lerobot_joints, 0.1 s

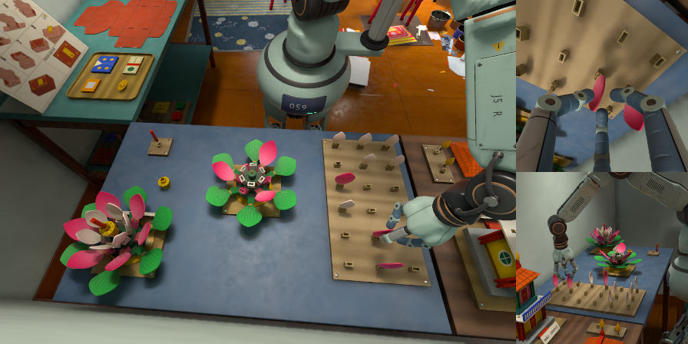R joints -24 44 85 -16 49 36, 504 195 90, 0 -18 -98, 100 0 0, 25, tips 0 -21 146, 18 11 146, -18 10 146. Torso joints 280. Base. Camera 687 -99 652, -50 -5 -86, -7 100 -1
{"j1.pos": -24.4, "j2.pos": 43.9, "j3.pos": 85.3, "j4.pos": -16.4, "j5.pos": 49.5, "j6.pos": 35.7, "grip.pos": 18, "thumb_x.pos": 0.0, "thumb_y.pos": -20.6, "thumb_z.pos": 146.1, "index_x.pos": 18.1, "index_y.pos": 10.5, "index_z.pos": 146.5, "middle_x.pos": -17.6, "middle_y.pos": 10.1, "middle_z.pos": 146.4, "t1.pos": 279.9, "forward.pos": 0.0, "left.pos": 0.0, "turn_left.pos": 0.0}

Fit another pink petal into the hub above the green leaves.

{"j1.pos": -23.9, "j2.pos": 45.9, "j3.pos": 85.7, "j4.pos": -17.1, "j5.pos": 46.9, "j6.pos": 36.2, "grip.pos": 18, "thumb_x.pos": 0.0, "thumb_y.pos": -20.5, "thumb_z.pos": 146.1, "index_x.pos": 17.7, "index_y.pos": 10.3, "index_z.pos": 146.3, "middle_x.pos": -17.5, "middle_y.pos": 10.1, "middle_z.pos": 146.0, "t1.pos": 279.9, "forward.pos": 0.0, "left.pos": -0.2, "turn_left.pos": 0.0}
